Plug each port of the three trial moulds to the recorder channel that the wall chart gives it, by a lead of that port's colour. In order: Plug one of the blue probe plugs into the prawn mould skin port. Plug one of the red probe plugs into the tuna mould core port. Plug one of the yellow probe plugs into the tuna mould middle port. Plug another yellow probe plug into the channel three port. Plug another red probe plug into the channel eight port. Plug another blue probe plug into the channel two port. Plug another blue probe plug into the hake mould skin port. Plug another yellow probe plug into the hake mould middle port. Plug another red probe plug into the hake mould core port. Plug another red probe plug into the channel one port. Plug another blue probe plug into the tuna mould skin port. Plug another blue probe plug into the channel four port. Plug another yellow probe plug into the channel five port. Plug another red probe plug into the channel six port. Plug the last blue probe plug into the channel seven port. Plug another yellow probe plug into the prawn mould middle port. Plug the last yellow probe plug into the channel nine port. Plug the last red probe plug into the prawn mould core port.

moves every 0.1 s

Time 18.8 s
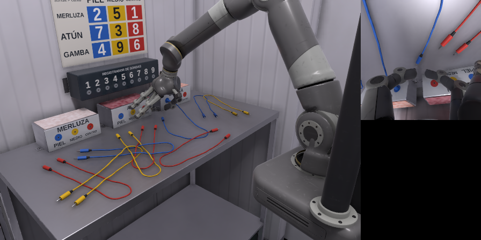C523 R480608532478593529413495451017t500479658i530624657m500519660r470625657e565498459

hold
hold
R500511498
R501521497500501500500
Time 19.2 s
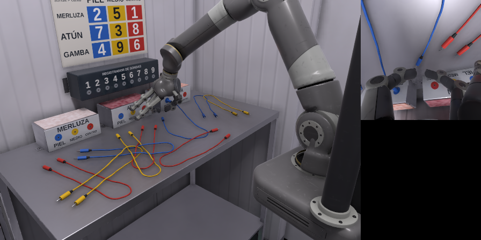C523 R480611531478593529413495452017t500479658i530624657m500519660r470625657e565499460

R500523499
R500518500
R500513499
R500509500
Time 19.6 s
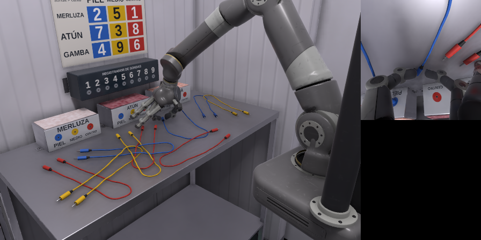C523 R480619531478593529412495452017t500479658i530624657m500519660r470625657e562501462

hold
hold
hold
hold
Rt500504500m500495500
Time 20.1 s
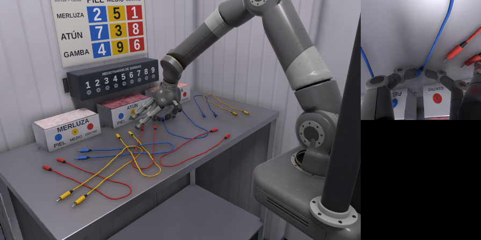C523 R480619531478593529412495452017t500479658i530624657m500519660r470625657e562501462

Rt500505500
Rm500495500
Rt500504500m500495500
Rt500503500m500495500
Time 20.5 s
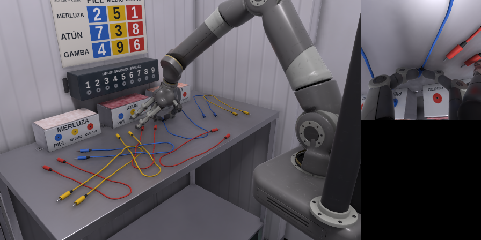C523 R480619531478593529412495452006t500484658i530624657m500513661r470625657e562501462

Rt500501499i500499501m500495497r500499501
Rt500506495i500494505m500487491r500496504
Rt500512491i500493506m500480485r500493506
Rt500514491i500492506m500479485r500492507
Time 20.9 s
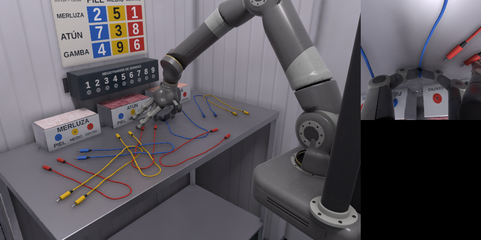C523 R480619531478593529412495452005t500483658i530620661m500511659r470620661e562501462

Rt500516490i500492506m500477485r500492506
R501499500i500492506r500492506
R501499500i500492506r500492506
R500498500t500517489i500492505m500477486r500492505
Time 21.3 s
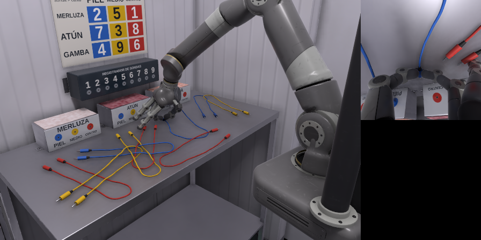C523 R480619531478593529412494452004t500483658i530615665m500511659r470612668e562501462

R500494499i500492505
R501488498i500492505r500497502
R504481495500501500500i500492505r500495503
R509478493500503500500i500492505
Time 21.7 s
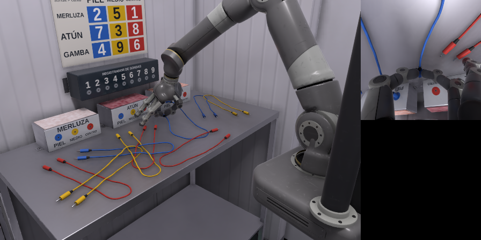C523 R481612530478593530412494453004t500484659i530605671m500511660r470604672e564499460

R523483490500509499500i500492505r500498501
R538491487500514499500i500491504r500499500
R548497485500517500500
R553500485499519500500r500498501
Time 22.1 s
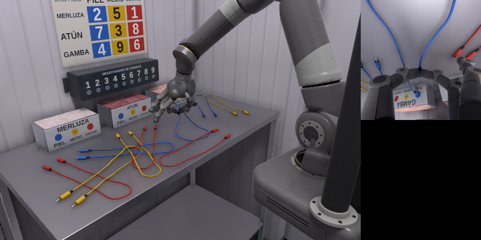C523 R496609525484593533405494470004t500484659i530595676m500511660r470602673e571492449

R554502485499520499500t500517488r500496502
R552504485500519499500
R547509486500517499500
R539513489499515499500r500498501
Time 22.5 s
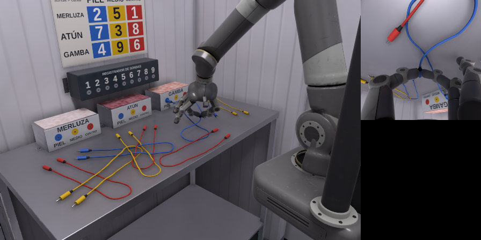C523 R521612519495593536400494501004t500484659i530594676m500511660r470598675e578487438

R523517494499509499500
R508518498
R501514500
R500509500
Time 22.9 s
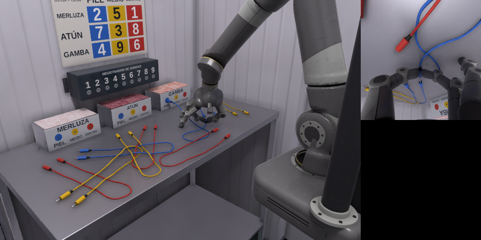C523 R525617518495593536400493506004t500484659i530598674m500511660r470597676e577487439

hold
R499506500500500497500
hold
hold
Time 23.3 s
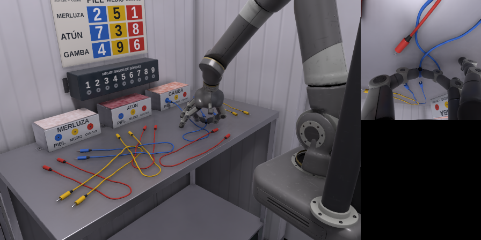C523 R525617519494593536401491506004t500484659i530598674m500511660r470597676e578487439

R499500500500500500500
hold
hold
hold
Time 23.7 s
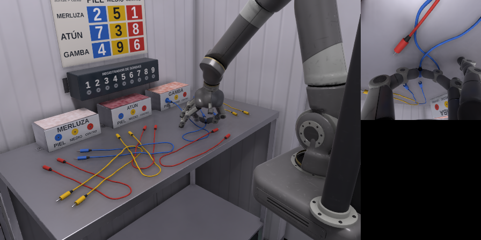C523 R525617518493593536401490506004t500484659i530596675m500511660r470597676e578487438

hold
hold
R500500500500500500500
hold
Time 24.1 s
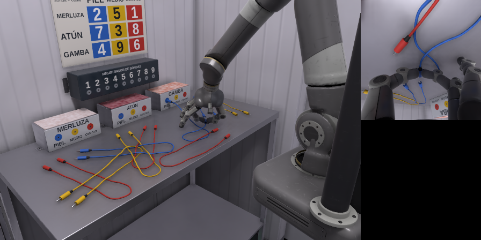C523 R525617518492593536401490506004t500484659i530596675m500511660r470597676e578487438

hold
hold
Rt500514490i500499501m500480488r500499500
Rt500506496m500491495
Rt500499500i500499500m500501500r500501500
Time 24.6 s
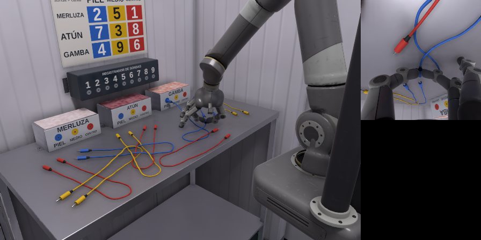C523 R525617518493593536401490506004t500484658i530596676m500511661r470596676e578487438

Rt500498500i500500499m500502500r500501500
Rt500496500m500503500
Rt500495500m500504500
Rt500495500i500513494m500506500r500511494
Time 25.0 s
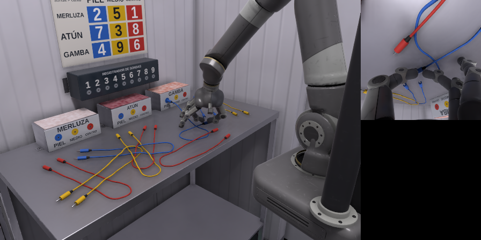C523 R525617518493593536401490506010t500481658i530596675m500514661r470598676e578487438

Rt500498500i500519490r500519488
Ri500521488r500519487
Ri500514490m500501499r500516488
R500499500i500510492r500510492
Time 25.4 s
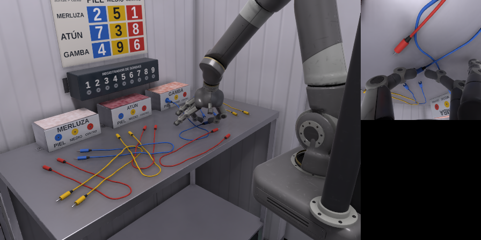C523 R525617518493593536401490506016t500479658i530618663m500518661r470617663e578487438

R500491500500500496500i500506495r500507495
R500479500500500495500i500504496
R493466499i500502498
R484457498501499499500
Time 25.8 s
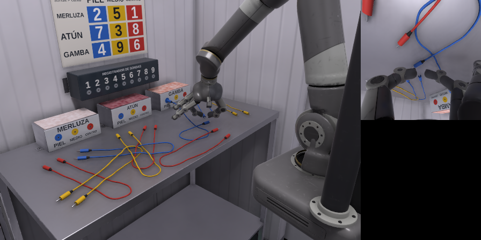C523 R524609518497593536400494506016t500479658i530623658m500518660r470623658e580486434

R467467495502499499500r500501499
R450484493503499499500
R440494492503498499500r500502498
R440496492503498500500
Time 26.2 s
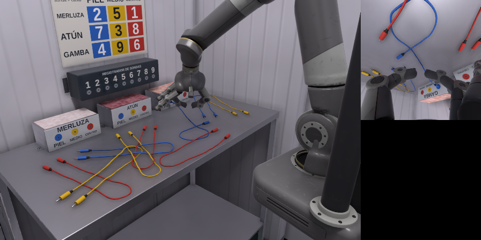C523 R505599515497592540400495504016t500479658i530624657m500518660r470623659e575487435

R441496491504498500500
R441498491504498500500
R447506493503498501500r500503497
R458515494503498501500
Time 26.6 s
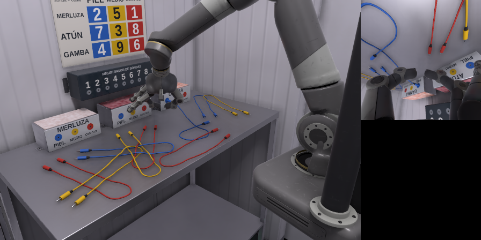C523 R482598511496590543400495501016t500479658i530624657m500518660r470623659e561492441

R476521495
R491523496
R500517500
R501508502
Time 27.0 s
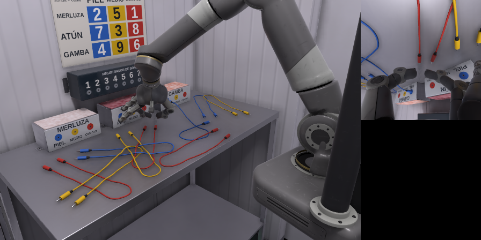C523 R473608509496589545400495500016t500479658i530624657m500518660r470622659e554496444

R501502502
hold
hold
hold
